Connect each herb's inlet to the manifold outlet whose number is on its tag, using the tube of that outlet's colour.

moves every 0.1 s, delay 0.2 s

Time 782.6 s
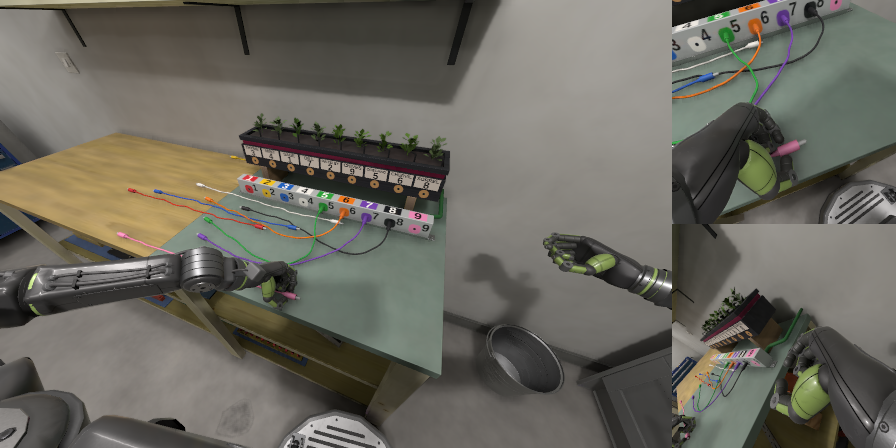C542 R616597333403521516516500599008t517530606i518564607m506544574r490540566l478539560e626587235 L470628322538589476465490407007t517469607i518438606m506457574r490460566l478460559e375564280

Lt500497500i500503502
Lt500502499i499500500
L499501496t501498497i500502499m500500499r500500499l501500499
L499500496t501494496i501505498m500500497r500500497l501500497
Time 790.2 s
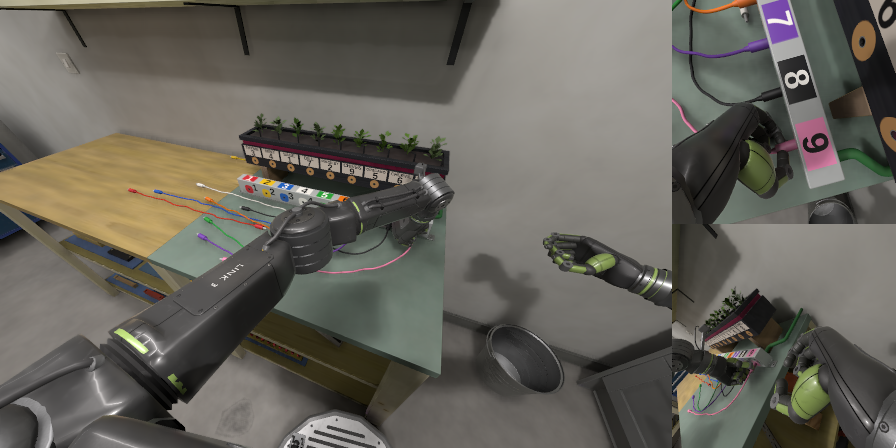C542 R616597333403521516516500599008t517530606i518564607m506544574r490540566l478539560e625587235 L558620369560577522580443481000t515462605i518441607m506455563r490457556l478458551e485567314

hold
L502496507501500500500
hold
hold
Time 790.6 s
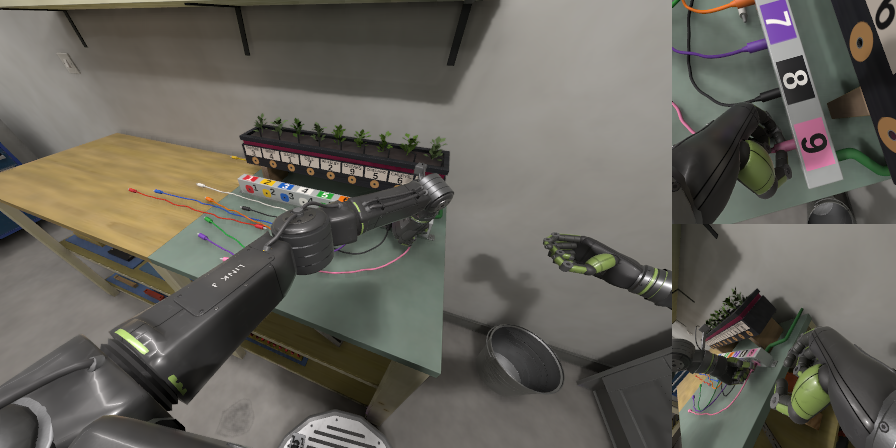C542 R616597333403521516516500599008t517530606i518564607m506544574r490540566l478539560e626587235 L558620370560577523580443480000t514462604i518440607m506455563r490457556l478458551e486566314

L500497503t505483489i504520488
L499497500t502494497i502508497
L500498499t500501500i500499500
Lt499503500i499497500
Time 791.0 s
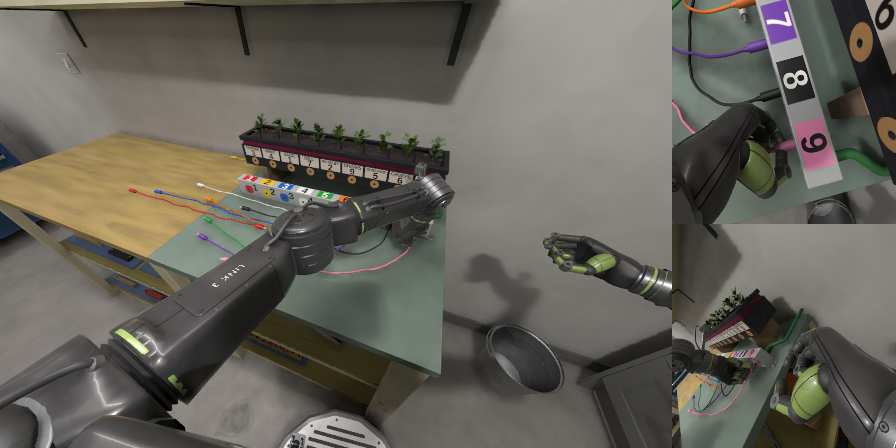C542 R616597333403521516516500599008t517530606i518564607m506544574r490540566l478539560e625587235 L558620369560576523580443480000t514462605i518440607m506455563r490457556l478458551e484567314

Lt500505501i499496500
hold
L499498498t500502500
L497496498
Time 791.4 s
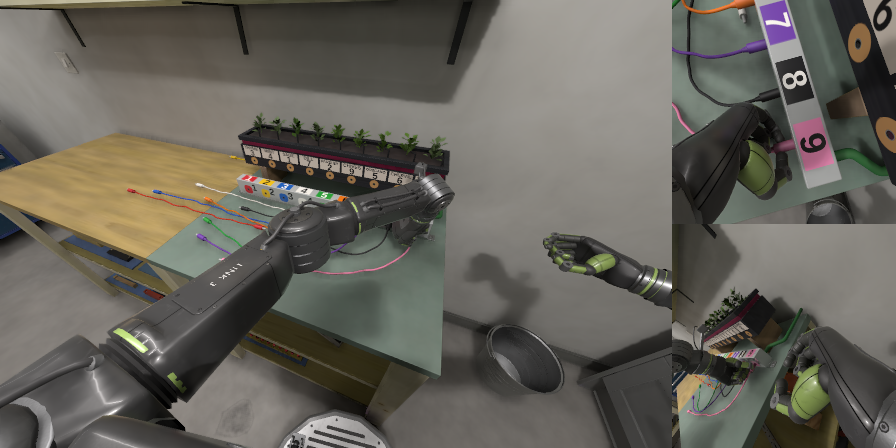C542 R616597333403520516516500599008t517530606i518564607m506544574r490540566l478539560e625587234 L558620369560576523580443480005t514466605i518436608m506455563r490457556l478458551e484567313

L491490496
L485483492
L480480484t500501500i500501500m500500501r500501501l500500501
L479482479t502502501m500501505r500502503l501502503e471495512
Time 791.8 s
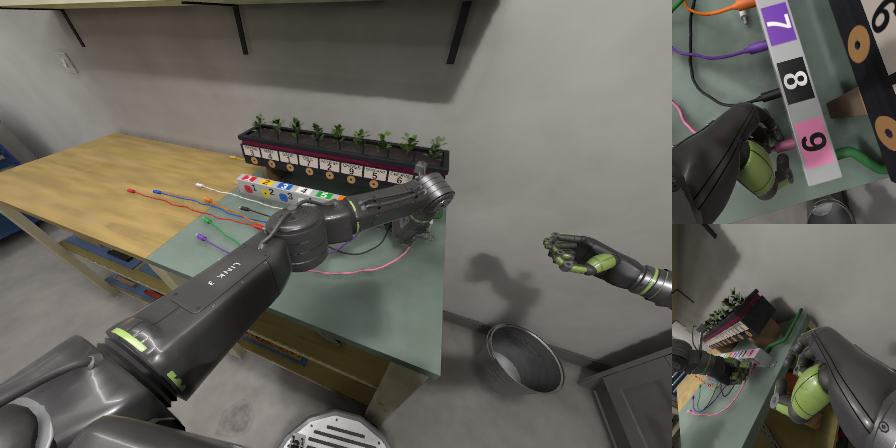C542 R616597333403520516516500599008t517530606i518564607m506544574r490540566l478539560e625587234 L555617367560576523580443480007t514467605i518435608m506455563r490457556l478458551e478566316

L486489485t503503501m500502507r500503505l500501503
Lm500502508r500502506l500502505
Lm500500506l500501503
Lm500500504
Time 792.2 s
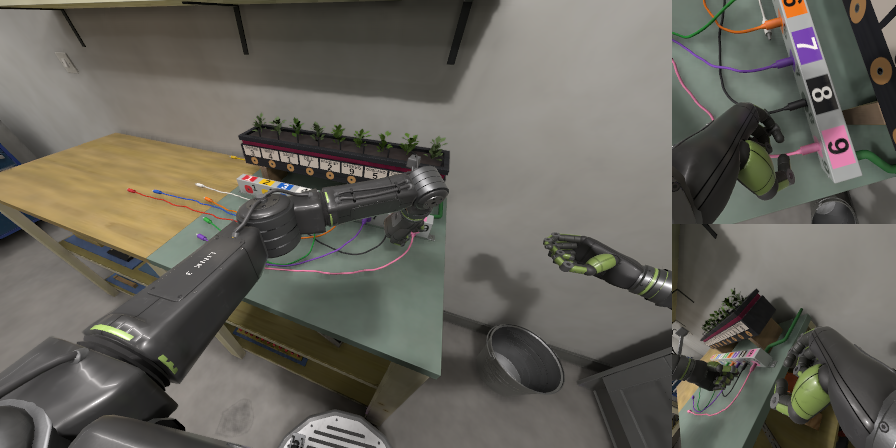C542 R616597333403521516516500599008t517530606i518564607m506544574r490540566l478539560e625587234 L549612361560576523580443480008t516469606i518436608m506456568r490459560l478459554e470565320

Lr500500502l500500502
Lt501500500m500500502r500500502
L496495494r500500502
L492489487r500500502l501500501e490494503
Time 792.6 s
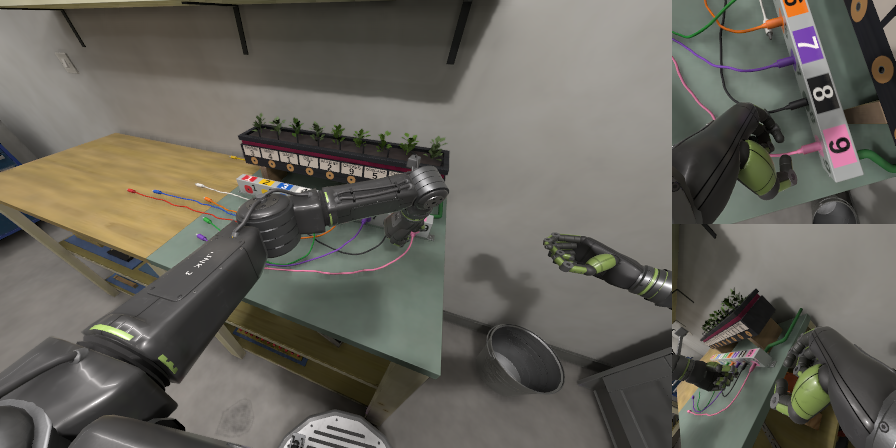C542 R616597333403521516516500599008t517530606i518564607m506544574r490540566l478539560e625587234 L549612361560576523580443480008t517470606i518436608m506457573r490460564l478461557e470565320

L479486484501500500500l501500501e477493507
L462489488501501501500e462496509
L451493492502502503500l500500501e454499508
L447494495504503504500e456496506
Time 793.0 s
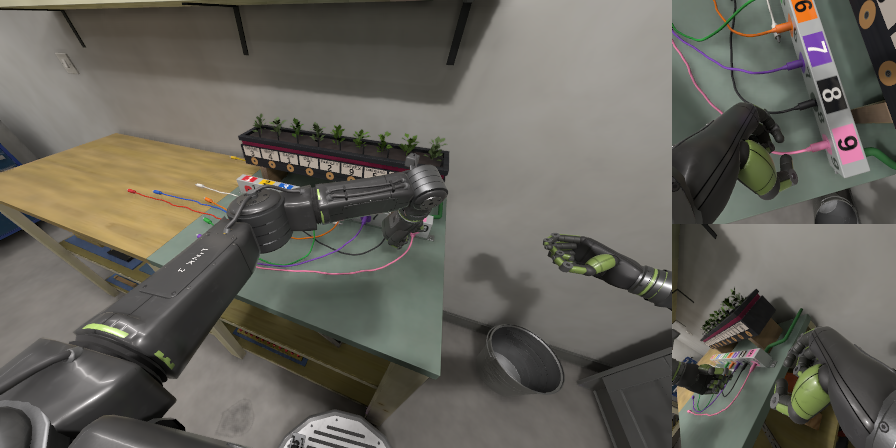C542 R616597333403520516516500599008t517530606i518564607m506544574r490540566l478539560e625587234 L543608356560576524580444479008t518470606i518436608m506457574r490460566l479461559e459563323

L447495496505504506500
L448495497505504506500
L447496498504504506500
L447497498504504507500e458493494
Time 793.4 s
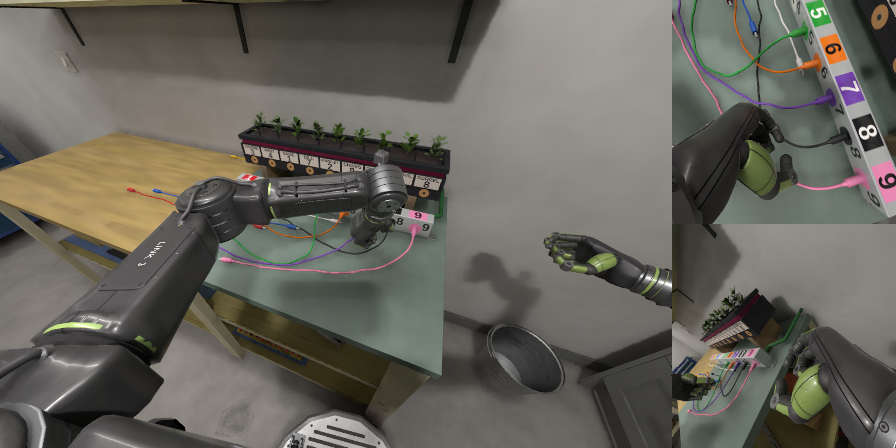C542 R616596333403521516516500599008t517530606i518564607m506544574r490540566l478539560e625587234 L518605354555579526583452471008t518470606i518436608m506457574r490460566l479461559e439561324

L447497498505504507500e458493491
L448497498505504506500e458494488
L448498498505503506500e457496485
L448497499505503506500e456497481
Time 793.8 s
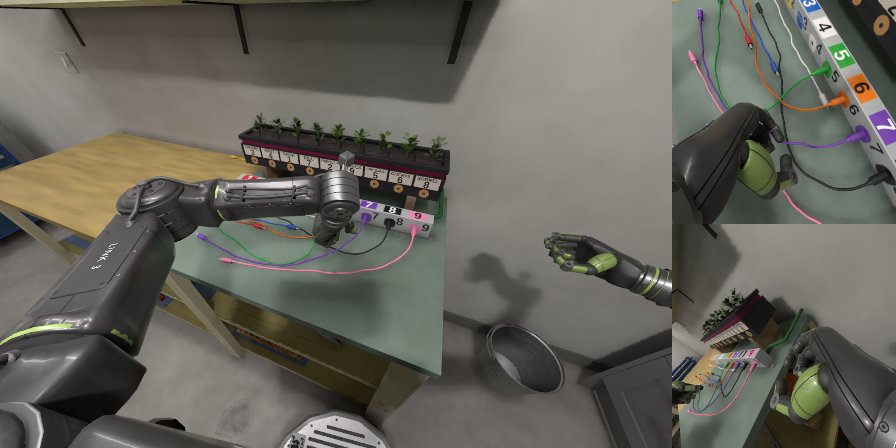C542 R616597333403521516516500599008t517530606i518564607m506544574r490540566l478539560e625587234 L498605353550582528584461463008t518470606i518436608m506457574r490460566l479461560e419559319

L448497499505504506500e456497477
L447497499505504506500e456495473
L447499499504504506500e459498470
L448498499505503506500e460496467
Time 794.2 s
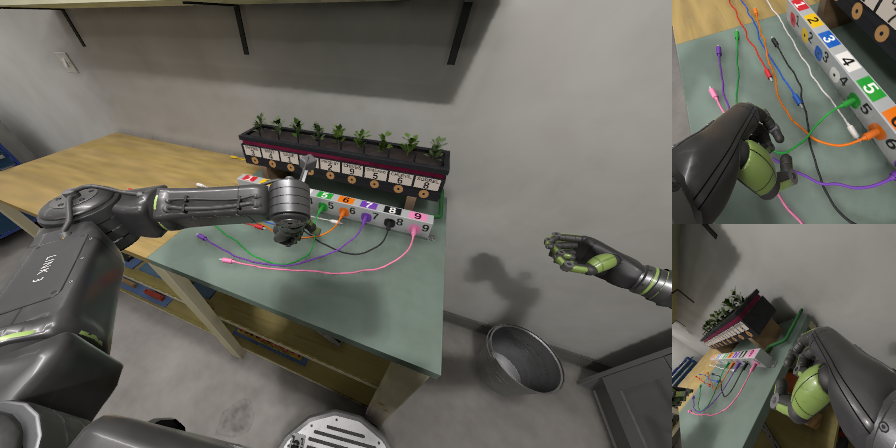C542 R616597333403521516516500599008t517530606i518564607m506544574r490540566l478539560e625587234 L475604353545584532585471456008t518470606i518436608m506457574r490460566l479461560e399558309

L448498498505503506500
L448497498505504506500
L448497499505504506500
L448498499505504506500
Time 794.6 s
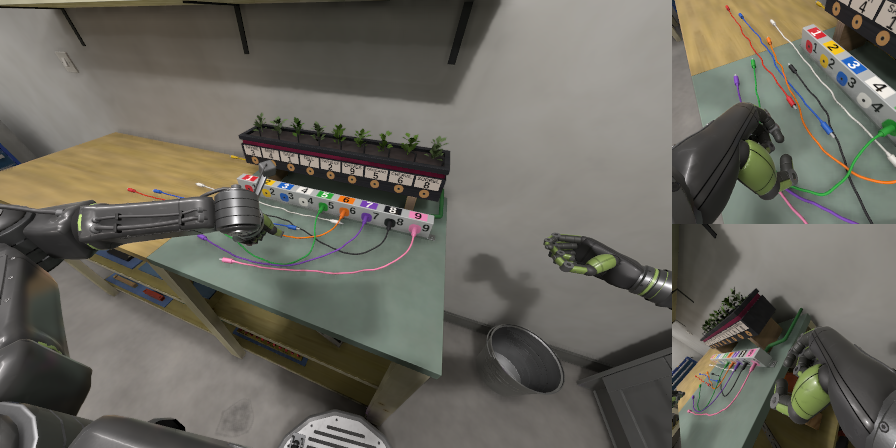C542 R616597333403521516516500599008t517530606i518564607m506544574r490540566l478539560e626587234 L452603353539585535584483449008t518470606i518436608m506457574r490460566l479461560e383556292

L449497499504503505500
L452497499503501503500
L458498499
L468498499
